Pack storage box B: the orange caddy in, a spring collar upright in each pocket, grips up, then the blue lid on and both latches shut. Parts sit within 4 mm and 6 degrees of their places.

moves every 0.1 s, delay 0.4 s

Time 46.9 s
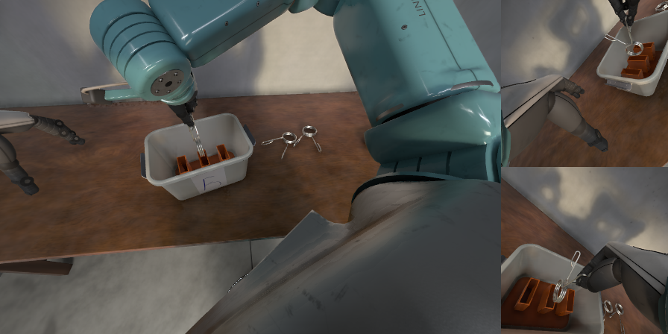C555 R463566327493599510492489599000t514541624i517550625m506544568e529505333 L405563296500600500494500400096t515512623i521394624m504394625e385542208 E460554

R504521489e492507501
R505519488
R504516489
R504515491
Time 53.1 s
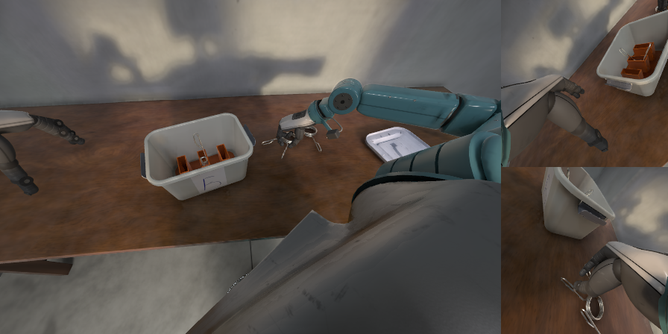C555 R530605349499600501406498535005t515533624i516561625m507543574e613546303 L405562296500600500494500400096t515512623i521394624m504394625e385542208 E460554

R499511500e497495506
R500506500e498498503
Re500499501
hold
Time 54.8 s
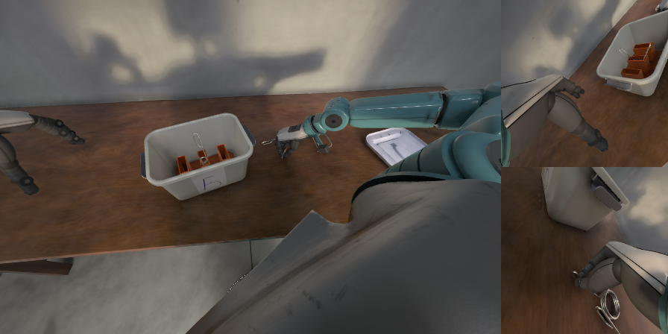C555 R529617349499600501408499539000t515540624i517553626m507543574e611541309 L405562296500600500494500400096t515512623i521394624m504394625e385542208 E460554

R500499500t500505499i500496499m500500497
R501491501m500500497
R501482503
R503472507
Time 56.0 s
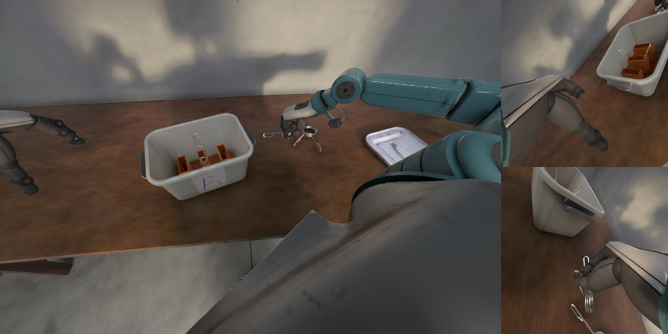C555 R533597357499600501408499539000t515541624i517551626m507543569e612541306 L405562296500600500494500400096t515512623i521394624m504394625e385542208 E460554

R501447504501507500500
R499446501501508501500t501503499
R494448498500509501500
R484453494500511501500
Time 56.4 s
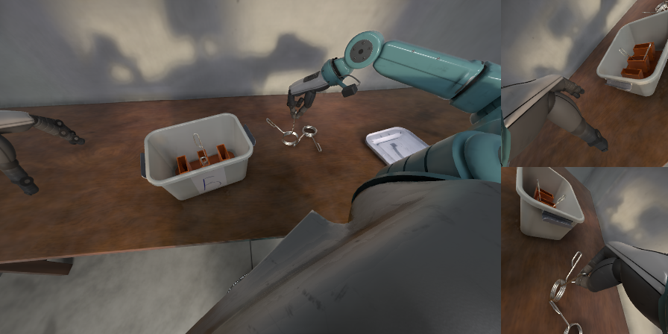C555 R535579363498600501408498540000t515542624i517550625m507543569e611541308 L405562296500600500494500400096t515512623i521394624m504394625e385542208 E460554

R472460491501513500500
R460473487502514501500
R452485485501514501500
R449494483501514501500
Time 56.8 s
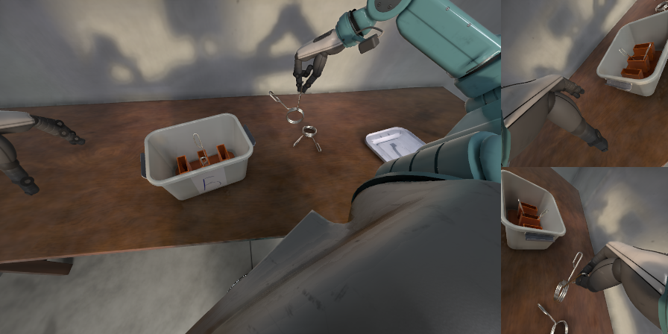C555 R534557363497600502414497551000t515541624i517551625m507543568e608537313 L405563296500600500494500400096t515512623i521394624m504394625e385542208 E460554

R448498483501513501500
R449499481501513502500e461479526
R450499480501513502500e456475524
R450498479501514502500
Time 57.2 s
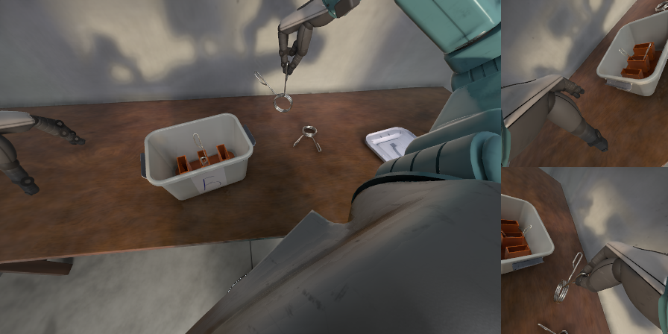C555 R516547357497600504426495567000t515541624i517551625m507543568e597530324 L405563296500600500494500400096t515512623i521394624m504394625e385542208 E460554

R450499477501514502500
R451499475501514502500
R453498474501513502500e435477508
R453498472501513501500e434475501
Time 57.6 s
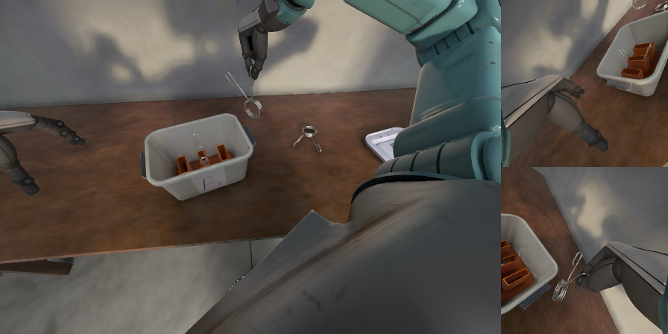C555 R495546349497600507440493580000t515541624i517551625m507543568e578520334 L405563296500600500494500400096t515512623i521394624m504394625e384543208 E460554

R454498471501514501500e433476494
R454499470501514502500e434472484
R456499470501513502500e441467475
R463498474501511501500e450471472
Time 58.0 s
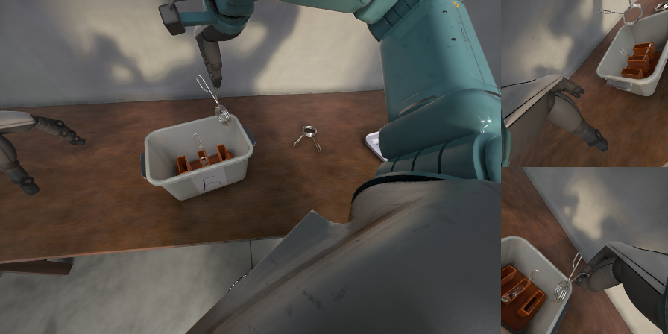C555 R474546338496600509458490590000t515541624i517550625m507543568e551510338 L405563296500600500494500400096t515512623i521394624m504394625e385542208 E460554

R470499480501508501500e463479475
R481499488501505501500e478487483
R490499493500503501500e487494490
R496499497
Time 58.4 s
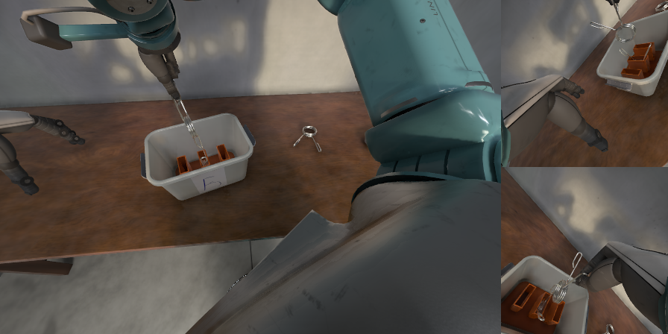C555 R456545326497599511477489597000t515541624i517550625m507543568e526498329 L405563296500600500494500400096t515512623i521394624m504394625e385542208 E460554

hold
hold
hold
hold
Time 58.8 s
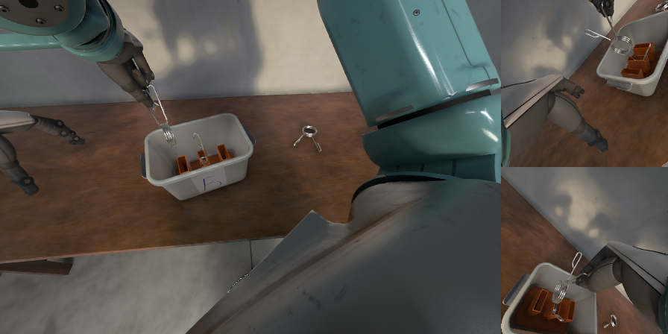C555 R449545321497599512484488598000t515541624i517550625m507543568e519495324 L405563296500600500494500400096t515512623i521394624m504394625e385542208 E460554

R500509501500500501500
R500520502500500502500
R500531503499500503500
R500537503498499503500
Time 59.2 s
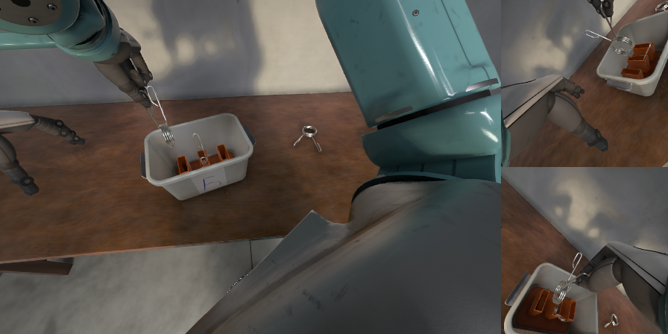C555 R448545321497599512484488598000t515541624i517550625m507543568e519495324 L405563296500600500494500400096t515512623i521394624m504394625e385542208 E460554

R500539502499499502500e498517509
R500536501e494515505
R500530500e493513503
R500526500e494512503
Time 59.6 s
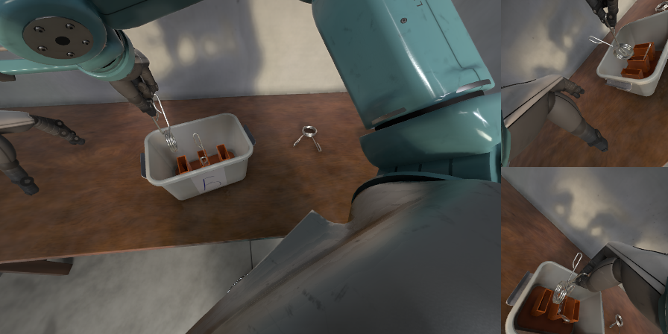C555 R448555322493599511484488598000t515541624i517550625m507543568e519501327 L405563296500600500494500400096t515512623i521394624m504394625e385542208 E460554

R501525498
R502525495
R504524491
R505521487
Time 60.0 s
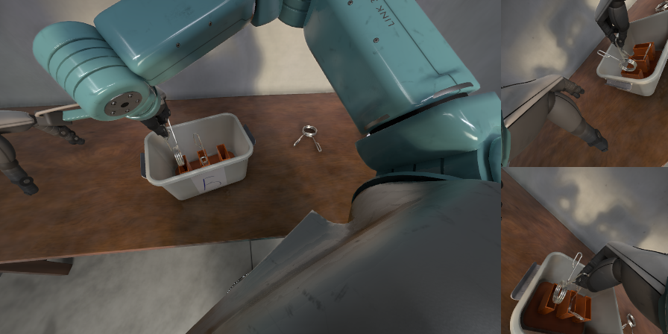C555 R448569322492599510484489598000t515541624i517550625m507543568e517506329 L405562296500600500494500400096t515512623i521394624m504394625e385542208 E460554

R505519487
R504517489
R504515491e493506498
R504513492e494504498
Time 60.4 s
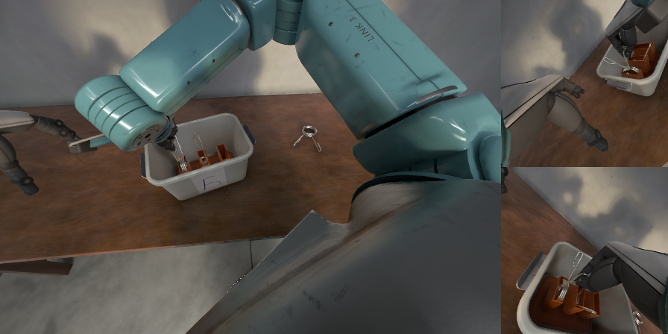C555 R449579319492599510484489598000t515541624i517551625m507543568e513512330 L405563296500600500494500400096t515512623i521394624m504394625e385542208 E460554

R502511495
R501508496
R501504498
R501502499
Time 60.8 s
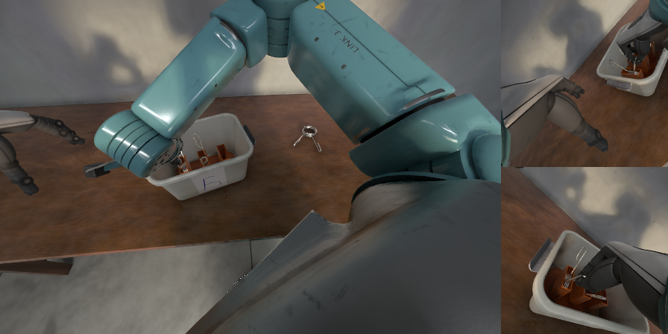C555 R451587315492599510483489598000t515541624i517551626m507543568e510515329 L405563296500600500494500400096t515512623i521394624m504394625e385542208 E460554

hold
hold
hold
Rt500502499i500498499
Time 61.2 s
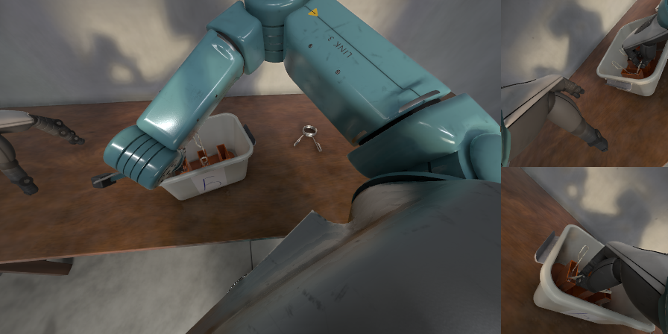C555 R452589313492599510483489598000t514541624i517552626m507543568e509516329 L405562296500600500494500400096t515512623i521394624m504394625e385542208 E460554

Rt500501500i500499500
Rt500499500i500501500
Rt501498500i500502500
Rt501497500i500503500
Rt500497500i499504500
Rt500493500i499508500m500500502
Rt500495500
Rm500501504
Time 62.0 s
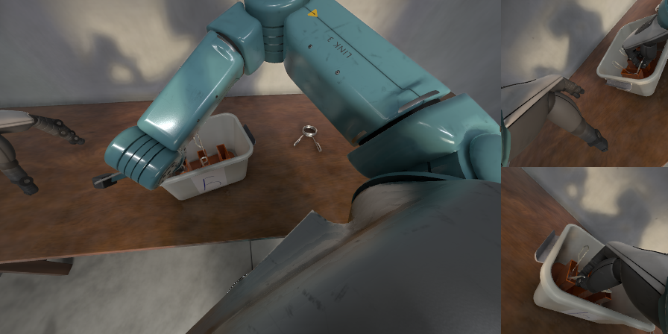C555 R452589313492599510483489598000t514539624i517553626m507543568e509516329 L405562296500600500494500400096t515512623i521394624m504394625e385542208 E460554

Rm500500502
Rm500500502
Rm500500502
hold
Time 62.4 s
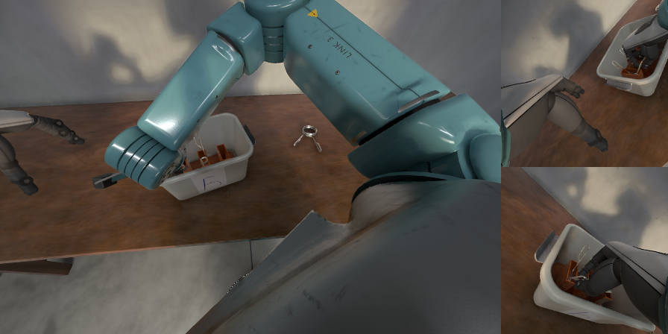C555 R452589313492599510484489598004t514533624i516560625m507543570e509516329 L405562296500600500494500400096t515512623i521394624m504394625e385542208 E460554

Rm500500502
hold
R501497498
R502490496
R502480495
R502469494
R504464500500498500500e514478499 Le500500499
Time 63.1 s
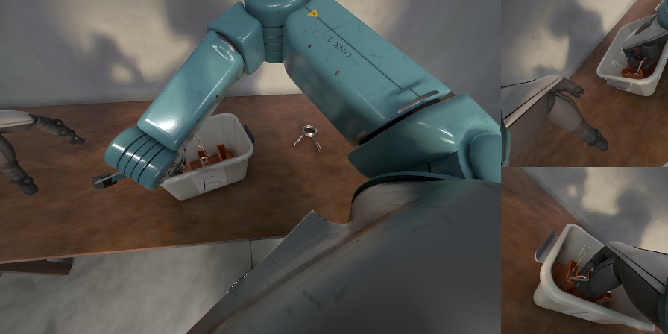C555 R452589313492599510484489598005t515533624i516561626m507544574e509516329 L405562296500600500494500400096t515512623i521394624m504394625e385542208 E460554

R507465511500495499500e524478503
R512475526500491499500e538488512
R517488541499487499500e553499519
R522497549499485499500e563506520
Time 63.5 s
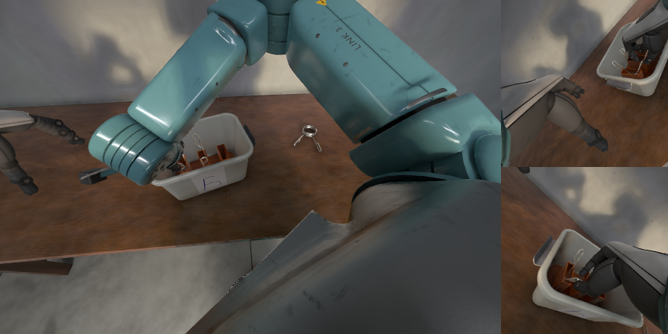C555 R453579311492599510483489598005t515533624i516561626m507544574e513509328 L405562296500600500494500400096t515512623i521394624m504394625e385542208 E460554

R524500551500484499500
R528500547500483499500
R533500543500482498500
R540500537501482498500e569517496
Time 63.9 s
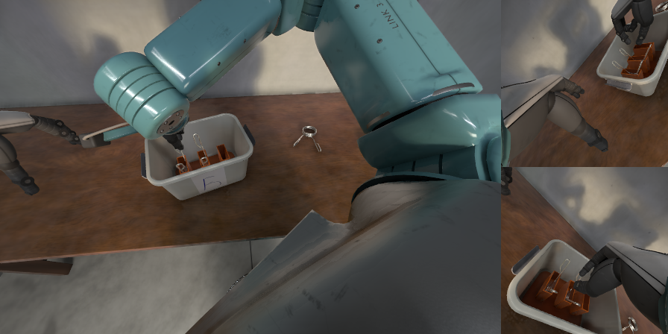C555 R458571324492599508469490594005t515533624i516561626m507544574e534508336 L405563296500600500494500400096t515512623i521394624m504394625e385542208 E460554

R546500530501483499500
R551500521500484499500
R554500514500485499500
R554501509500486498500
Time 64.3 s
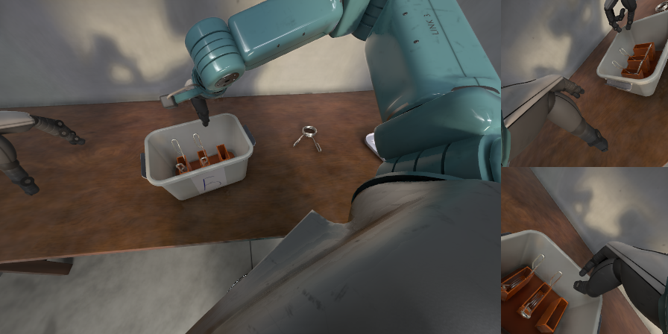C555 R471571344493600506446491584005t515533624i516561626m507544574e562515338 L405563296500600500494500400096t515512623i521394624m504394625e385542208 E460554

R555502506500486498500
R555504505500485498500
R554509505500485498500
R553515505500484498500e528535464
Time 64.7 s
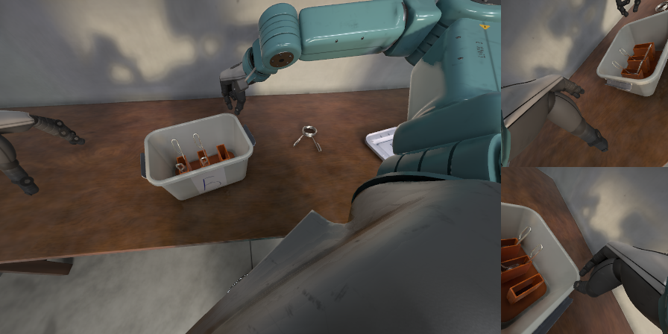C555 R492571352492600505428491569005t515533624i516561626m507544574e590527329 L405563296500600500494500400096t515512623i521394624m504394625e385542208 E460554

R551520505500482498500
R549525504500481498500
R547529503500481497500
R546531503500481497500
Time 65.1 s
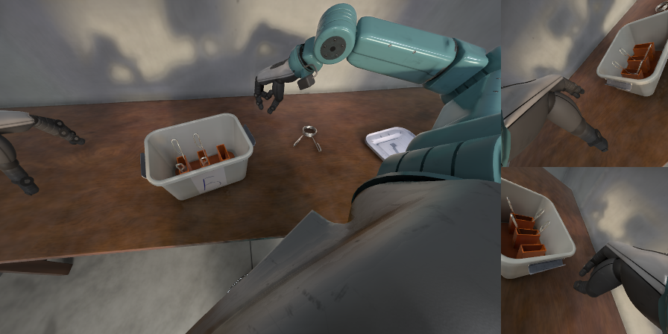C555 R515574354493600503415493552005t515533624i516561626m507544574e607542313 L405563296500600500494500400096t515512623i521394624m504394625e385542208 E460554

R545532503500482498500e505514484
R545532504500482498500
R545532503500481498500
R541529503500483498500
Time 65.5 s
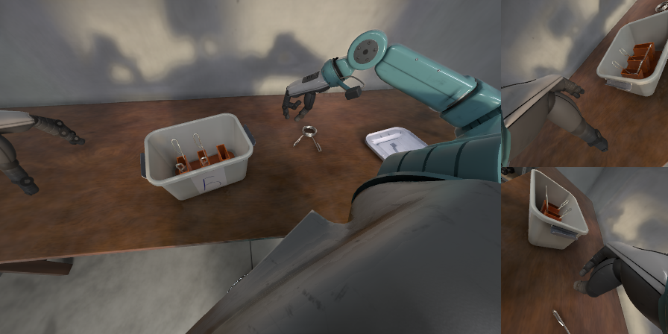C555 R536584356495600501404495527005t515533624i516561626m507544574e613551302 L405563296500600500494500400096t515512623i521394624m504394625e385542208 E460554

R534524502501486498500
R524517502501490498500
R514510501500494498500
R506505501500497499500
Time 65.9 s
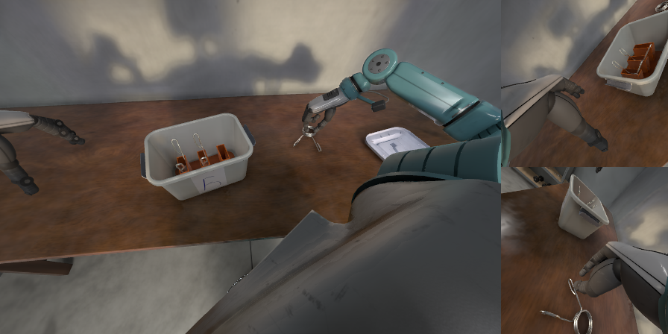C555 R555598357496600500400496501005t515533624i516561626m507544574e614554298 L405563296500600500494500400096t515512623i521394624m504394625e385542208 E460554

Re499503500
R500500500
hold
hold
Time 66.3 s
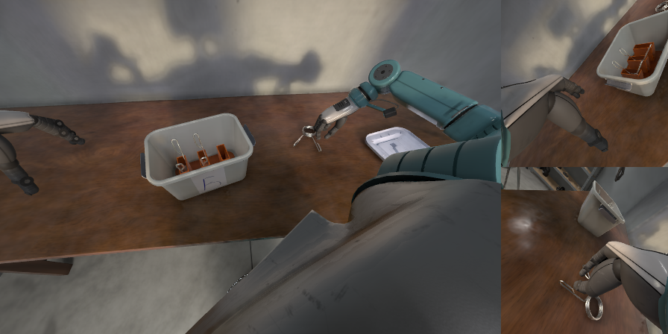C555 R564604358498600500401498488005t515533624i516561626m507544574e614554299 L405563296500600500494500400096t515512623i521394624m504394625e385542208 E460554

hold
R500506500
R500512500
R500519500
R500523501
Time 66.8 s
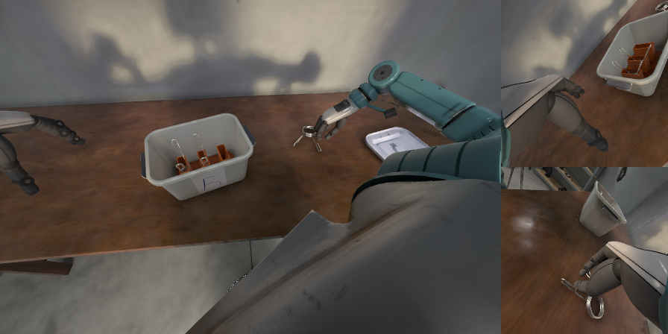C555 R564605358498600500401498488005t515533624i516561626m507544574e614555299 L405563296500600500494500400096t515512623i521394624m504394625e385542208 E460554

R500521500
R500516500
R500511500
R500506500
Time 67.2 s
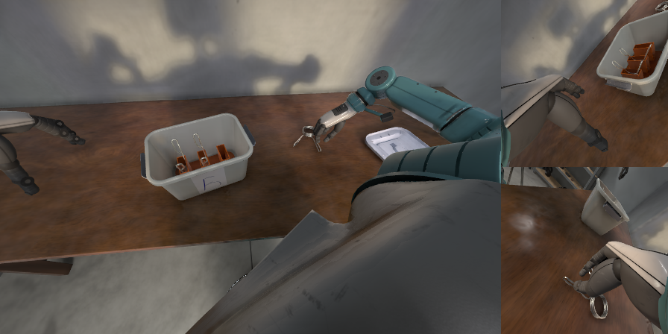C555 R564611358498600500401498488005t515533624i516561626m507544574e613555300 L405563296500600500494500400096t515512623i521394624m504394625e385542208 E460554

hold
hold
hold
Rt500504500i500495500
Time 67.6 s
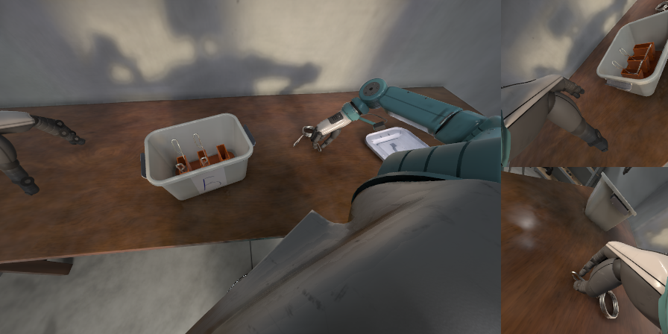C555 R564617358498600500401498488005t515533624i516561626m507544574e613555300 L405563296500600500494500400096t515512623i521394624m504394625e385542208 E460554

hold
Rt501504500i501494500
Rt501504500i501494500
Rt500504500i501494500
Rt500504500
Rt499504500
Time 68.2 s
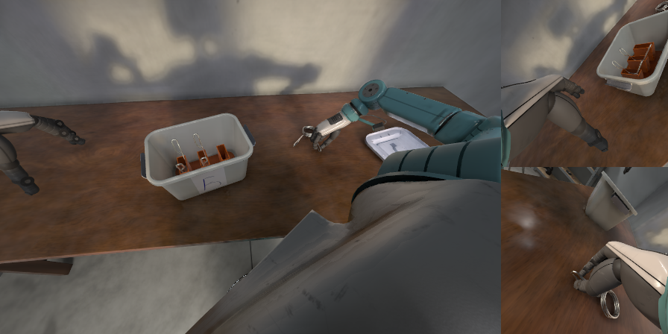C555 R564617358498600500401498488000t515536624i516557626m507544574e613555300 L405563296500600500494500400096t515512623i521394624m504394625e385542208 E460554

Rt500501500i500497499
Rt501504498i501495498m500500498
Rm500500497
Rt501506498i501496499m500500497
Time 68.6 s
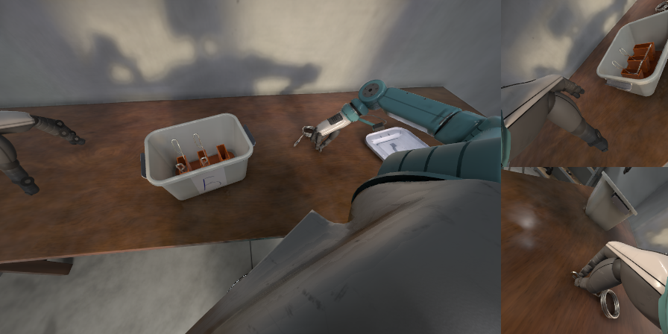C555 R564617358498600500401498488000t515539625i517552626m507544574e613555300 L405563296500600500494500400096t515512623i521394624m504394625e385542208 E460554

R500496501m500500497e500503498
R500487502
R499476505
R499467509m500500498
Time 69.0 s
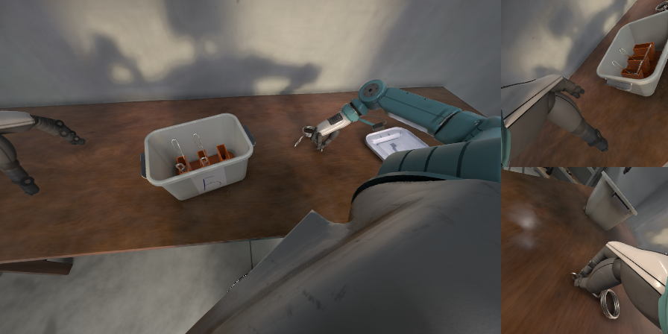C555 R564617358498600500401498488000t515537624i517549625m507544572e613555300 L405563296500600500494500400096t515512623i521394624m504394625e385542208 E460554

R498464514
R498465519
R497466522
R497465524
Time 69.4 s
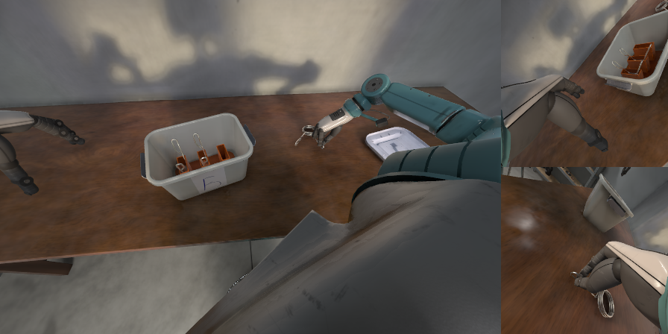C555 R564610360498600500401498488000t516539624i517550625m507544570e613554301 L405562296500600500494500400096t515512623i521394624m504394625e385542208 E460554

R496462521500501500500
R493458514500503500500
R486458504501507500500e497496505
R477461494501513500500i500496498e502505496
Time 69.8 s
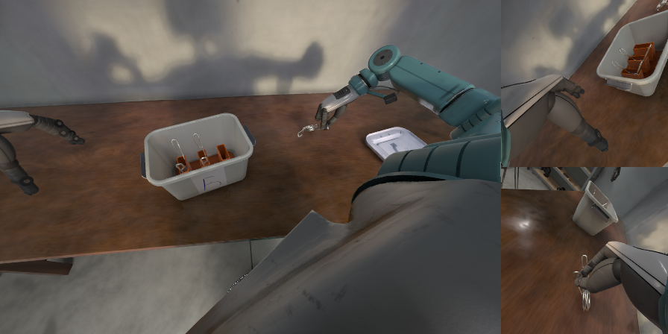C555 R563595368498600500401498488000t516539624i517550625m507544568e609547309 L405562296500600500494500400096t515512623i521394624m504394625e385542208 E460554

R470463487501517501500t500503499e504507493
R467465484501519502500e503505495
R467465484500519502500i501496499
R466466484500519502500
